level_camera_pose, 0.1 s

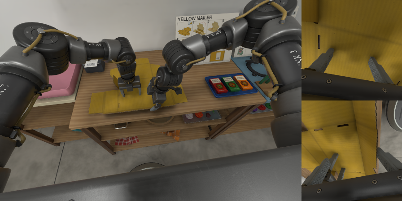R 1 497 363, -31 93 22, 14 27 -95, 110. L -112 557 439, 0 100 1, 99 0 14, 85. Base. Head -8 55. Camera 572, 0 82 57, 100 0 0
R500624341469593522514527405110 L472639360500600501599500514085 B500500500 E500500

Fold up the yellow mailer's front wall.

R498624342460590519513526404070 L472642360500600500599500514085
